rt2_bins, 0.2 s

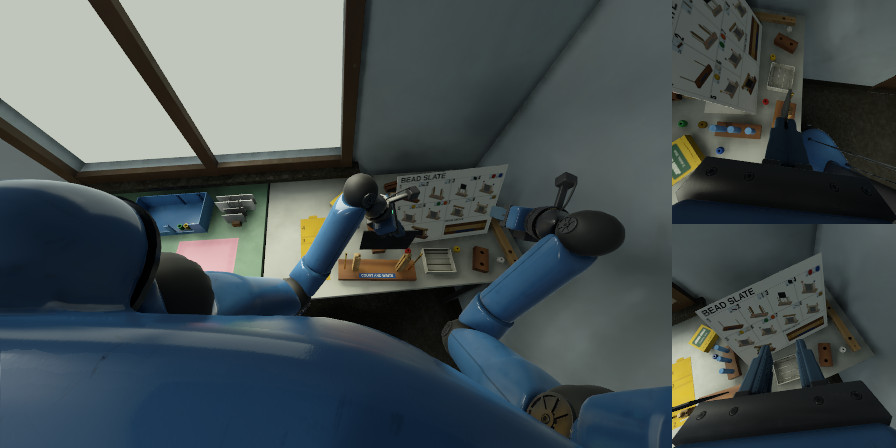R 523 -308 379, 66 8 -74, 12 -99 1, 34. L 437 -66 304, 17 -54 -82, -96 -30 0, 3. Base. Camera 94 19 868, 48 14 -86, 29 -96 0

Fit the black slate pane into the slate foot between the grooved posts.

0 128 128 128 128 128 128 162 119 124 130 128 128 127 254 128 128 128
